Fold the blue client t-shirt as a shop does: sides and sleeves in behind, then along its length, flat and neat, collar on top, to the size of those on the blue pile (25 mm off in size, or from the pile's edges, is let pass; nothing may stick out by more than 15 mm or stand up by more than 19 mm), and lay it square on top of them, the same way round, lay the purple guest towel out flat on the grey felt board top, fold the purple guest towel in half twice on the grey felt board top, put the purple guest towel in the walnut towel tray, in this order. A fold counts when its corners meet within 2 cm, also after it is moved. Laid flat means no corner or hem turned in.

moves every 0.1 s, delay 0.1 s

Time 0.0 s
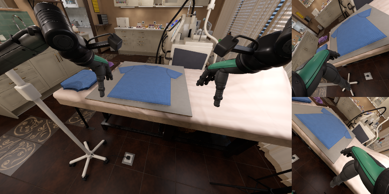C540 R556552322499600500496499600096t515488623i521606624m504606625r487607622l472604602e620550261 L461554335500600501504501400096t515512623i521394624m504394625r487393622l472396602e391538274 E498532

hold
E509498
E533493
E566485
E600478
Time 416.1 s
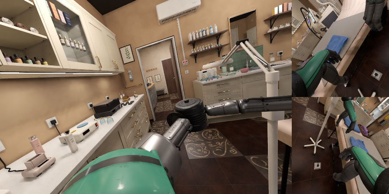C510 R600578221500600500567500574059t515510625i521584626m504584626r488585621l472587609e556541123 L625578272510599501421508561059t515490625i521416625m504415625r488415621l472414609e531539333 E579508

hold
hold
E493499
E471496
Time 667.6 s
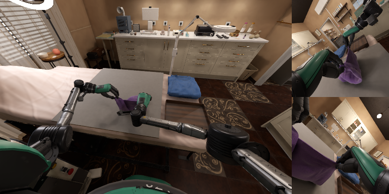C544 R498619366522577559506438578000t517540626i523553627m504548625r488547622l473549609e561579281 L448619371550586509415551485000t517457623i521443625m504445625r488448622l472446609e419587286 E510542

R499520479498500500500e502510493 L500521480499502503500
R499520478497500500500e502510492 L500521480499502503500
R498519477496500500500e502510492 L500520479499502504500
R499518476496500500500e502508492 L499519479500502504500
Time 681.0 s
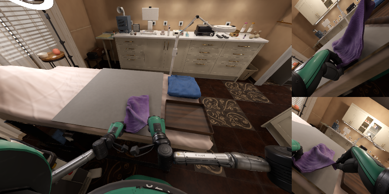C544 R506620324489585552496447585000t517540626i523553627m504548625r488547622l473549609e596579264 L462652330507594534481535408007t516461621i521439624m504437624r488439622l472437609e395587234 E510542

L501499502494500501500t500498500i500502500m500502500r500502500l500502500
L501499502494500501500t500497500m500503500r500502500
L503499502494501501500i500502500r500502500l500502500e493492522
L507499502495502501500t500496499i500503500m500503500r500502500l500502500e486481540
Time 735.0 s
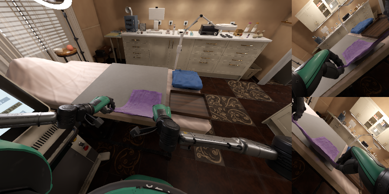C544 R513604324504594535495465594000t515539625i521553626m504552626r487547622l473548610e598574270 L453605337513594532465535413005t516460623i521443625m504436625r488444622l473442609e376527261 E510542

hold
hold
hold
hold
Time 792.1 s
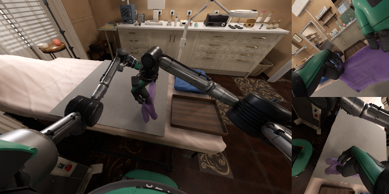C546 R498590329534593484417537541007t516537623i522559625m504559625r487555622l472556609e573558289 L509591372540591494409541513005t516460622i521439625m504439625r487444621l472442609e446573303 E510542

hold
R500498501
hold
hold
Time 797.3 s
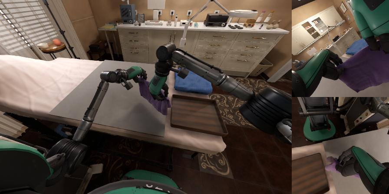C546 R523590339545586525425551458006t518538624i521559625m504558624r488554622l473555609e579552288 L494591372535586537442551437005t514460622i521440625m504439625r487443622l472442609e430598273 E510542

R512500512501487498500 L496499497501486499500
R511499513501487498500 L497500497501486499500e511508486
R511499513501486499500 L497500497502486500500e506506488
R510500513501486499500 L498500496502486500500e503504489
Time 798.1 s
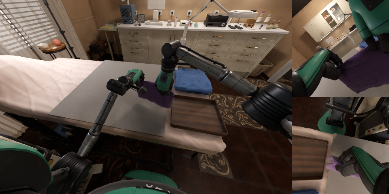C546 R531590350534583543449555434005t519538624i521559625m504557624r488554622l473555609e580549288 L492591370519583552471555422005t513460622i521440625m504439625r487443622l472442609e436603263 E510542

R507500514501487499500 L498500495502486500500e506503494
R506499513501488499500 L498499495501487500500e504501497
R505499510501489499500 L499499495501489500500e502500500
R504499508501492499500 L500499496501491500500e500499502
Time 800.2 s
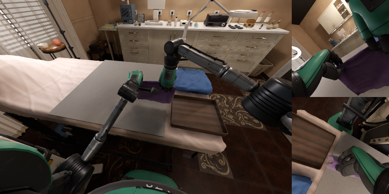C546 R534590358522582553468557424005t519538624i521559625m504557624r488554622l473555609e578546289 L491591367506582557493557418005t513460622i521440625m504439625r487443622l472442609e438604261 E510542

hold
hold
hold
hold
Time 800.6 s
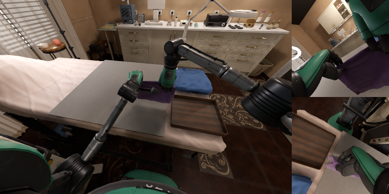C546 R534590358522582553468557424005t519538624i521559625m504557624r488554622l473555609e578546289 L491591367506582557493557418005t513460622i521440625m504439625r487443622l472442609e438604261 E510542

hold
R504495499 L503496499e495497507
R507490498 L507491498e492494513
R509487498 L508487498i500510497e497495513
R509488498 L508488498e504497510
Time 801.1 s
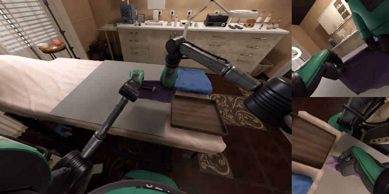C546 R535587358522582553468557424005t519538624i521559625m504557624r488554622l473555609e579546289 L493588367506582557493557418005t513460622i521440625m504439625r487443622l472442609e437603263 E510542

R506492499 L505493499l500501500
L502496500t504486495m500506498r501501500
L500499500
hold
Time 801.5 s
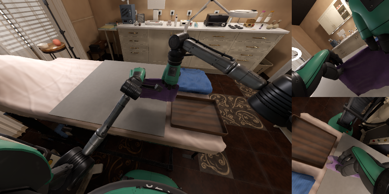C546 R537585358522582553468557425005t519538624i521559625m504557624r488554622l473555609e581544289 L494586367506582557493557418005t514460622i522440625m504439625r487443622l472443609e437603266 E510542

R501500499 Lr500502500
R501500499
Li498511497 B499496500
B498487500
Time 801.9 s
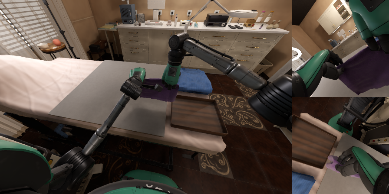C546 R537585358522582553468557425005t519538624i521559625m504557624r488554622l473555609e581544289 L495586367506582557493557418005t514460622i522440625m504439625r488444622l472443609e438602266 E510542

Li499511496m501506498l500501500 B498476500
Lt504485495m501507498 B498466500
Lr500502499 B497458500
B496451500
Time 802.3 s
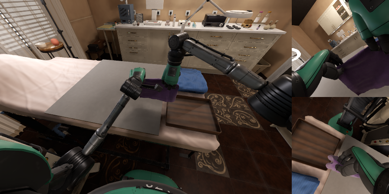C546 R537585358523582553468557425005t519538624i521559625m504557624r488554622l473555609e579544289 L495586367506582557493557418005t514460623i522441626m504440626r488445622l472444609e436602266 E510542

Lt503484494i499511496m500507497l500501500 B495446500
B495444500
B495443500
B495444499
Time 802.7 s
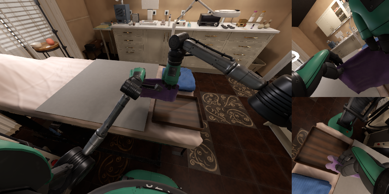C546 R537585358522582553468557425005t519538624i521559625m504557624r488554622l473555609e578544290 L495586367506582557493557418005t514460623i522441626m504440626r487445622l472445609e435603267 E510542

B495446499
B496451500
B497457500
B497466500
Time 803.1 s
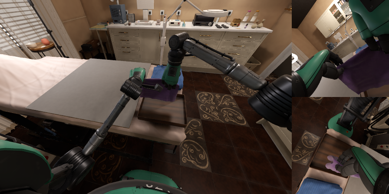C546 R537585358522582553468557425005t519538624i521559625m504557624r488554622l473555609e578544289 L494586367506582557493557418005t514460623i522441626m504440626r487445622l472445609e435603267 E510542

B498475500
B499486500
hold
L497500500500500500500
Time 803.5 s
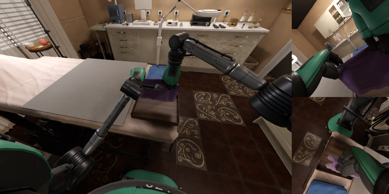C546 R537585358522582553468557425005t519538624i521559625m504557624r488554622l473555609e580544289 L494586367505582557493557418005t514460623i522441626m504440626r487445622l472445609e437603266 E510542

L497500500
hold
hold
hold
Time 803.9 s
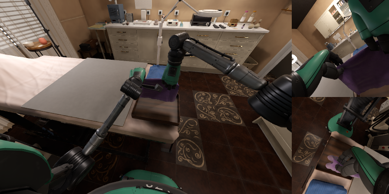C546 R537585358523582553468557425005t519538624i521559625m504557624r488554622l473555609e581544289 L495586366506582557493557418005t514460623i522441626m504440626r487445622l472445609e438603266 E510542

hold
hold
hold
hold
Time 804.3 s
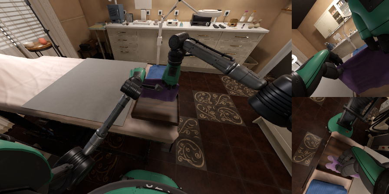C546 R537585358522582553468557425005t519538624i521559625m504557624r488554622l473555609e581544289 L495586366505582557493557418005t514460623i522441626m504440626r487445622l472445609e438603266 E510542

hold
hold
hold
hold
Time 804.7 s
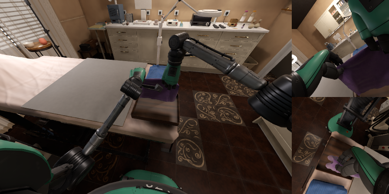C546 R537585358522582553468557425005t519538624i521559625m504557624r488554622l473555609e581544289 L495586366505582557493557418005t514460623i522441626m504440626r487445622l472445609e438603266 E510542

hold
R500500500 L500500500
R500502501 L500502501
R501505502501500500500 L501504502501500500500
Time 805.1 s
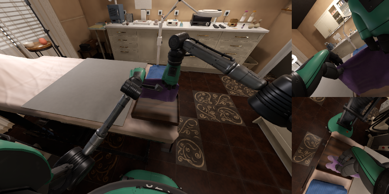C546 R537585358522582553468557425005t519538624i521559625m504557624r488554622l473555609e581544289 L495586367505582557493557418005t514460623i522441626m504440626r487445622l472445609e438603266 E510542

R502508504502500499500 L501508504502500500500
R502511505502500499500 L502511505502500500500
R502513506502500499500 L501514507502500500500
R503515508502500499500 L502515508503500500500
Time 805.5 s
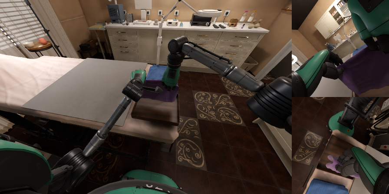C546 R538589360523581554468559426005t519538624i521559625m504557624r488554622l473555609e581546289 L495590368505581559492559420005t514460623i522440626m504440626r487445622l472445609e438603265 E510542

R503516508503500499500 L502516509504500500500
R503517507503500499500 L502516508
R503515507503500499500 L501515507503500500500
R502512506 L501513506
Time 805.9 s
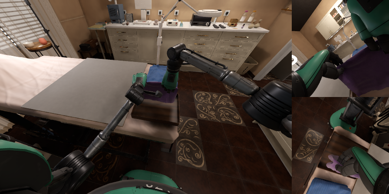C546 R539596363525578557469562428005t519538624i521559625m504557624r488554622l473555609e580548288 L496596372506578562492562422004t514460623i522440626m504440626r487445622l472445609e438603263 E510542

R502509505502500499500 L501510505502499500500e498500501
R501506503 L500506503e495498503
R501503501 L500503502501500500500e495498502
Le498499501
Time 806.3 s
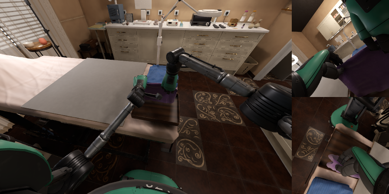C546 R539599365525577559470564430005t519538624i521559625m504557624r488554622l473555609e579550288 L497600374505577564493564423004t514460623i522440626m504440626r487445622l472445609e437603263 E510542

hold
hold
hold
hold
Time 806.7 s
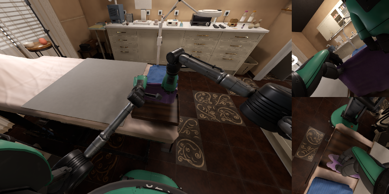C546 R540599365525577559470564430005t519538624i521559625m504557624r488554622l473555609e579550288 L497600374505577564492564424004t514459623i522440626m504440626r487445622l472445609e437603264 E510542

hold
hold
hold
hold
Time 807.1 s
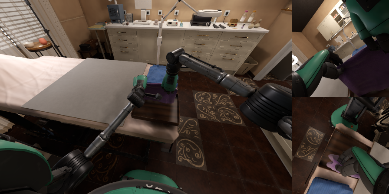C546 R540599365525577559470564430005t519538624i521559625m504557624r488554622l473555609e579550288 L497600374505577564492564424004t514459623i522440626m504440626r487445622l472445609e437603264 E510542

R500500500
hold
hold
hold
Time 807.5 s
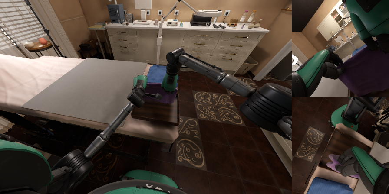C546 R540599365525577559470564430005t519538624i521559625m504557624r488554622l473555609e579550288 L497600374505577564492564424004t514459623i522440626m504440626r487445622l472445609e437603264 E510542

hold
hold
hold
R501498501 L500498501
R501496502501500500500 L500496502501500500500
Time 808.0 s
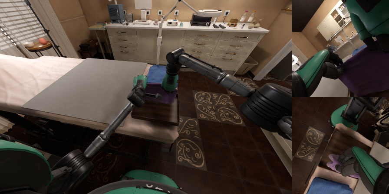C546 R540599365525577559470564430005t519538624i521559625m504557624r488554622l473555609e579550288 L497600374505577564492564424004t514459623i522440626m504440626r487445622l472445609e437603264 E510542

R502493505502500499500 L501493505502500499500
R503493507502500499500 L501493507502500499500
R503495510502500499500 L502494510502500500500
R503497513502500499500 L503497513503500500500
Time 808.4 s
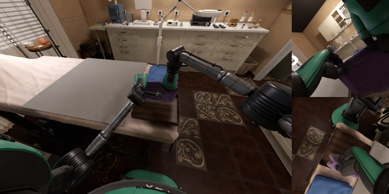C546 R540597367526575560470566431005t519538624i521559625m504557624r488554622l473555609e578549289 L497598376506576565493566425004t514459623i522440626m504440626r487445622l472445609e438603265 E510542

R504499514502500499500 L503500514e500495512
R504502514502500499500 L503502514502500500500e495493515
R503505513502500499500 L502505513502499500500e497494512
R503507511502500499500 L502507511503499500500
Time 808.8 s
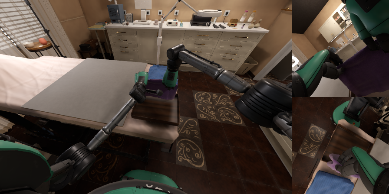C546 R542597373526574562471568432005t519538624i521559625m504557624r488554622l473555609e574548290 L499598382506574567493568427004t514459623i522440626m504440626r487445622l472445609e438601270 E510542

R502509506502500499500 L501509506502500500500
R502511501 L500510501
R500509500 L500509500
R500506500 L499506500i498512496
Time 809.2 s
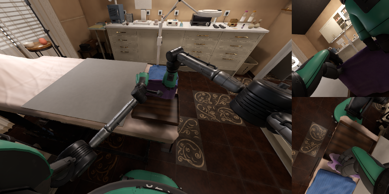C546 R542601376527572564471569434005t519538624i521559625m504557624r488554622l473555609e572549291 L500601385506572569493569428004t514459623i522440626m504440626r487445622l472445609e439600271 E510542

L499503500
hold
R501500499 Lr500502500
hold
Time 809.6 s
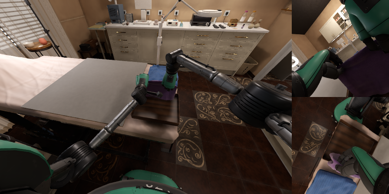C546 R542602376527572564471569434005t519538624i521559625m504557624r488554622l473555609e572549291 L500603385506572569493569428004t514459623i521440626m504440626r487445622l472445609e439601271 E510542

hold
hold
hold
hold
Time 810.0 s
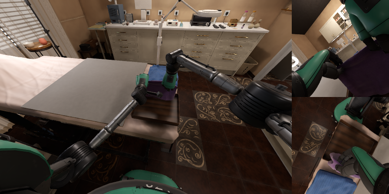C546 R542602376527572564471569434005t519538624i521559625m504557624r488554622l473555609e572549291 L500603385506572569493569428004t514459623i521440626m504440626r487446622l472445609e439601271 E510542

hold
hold
hold
hold
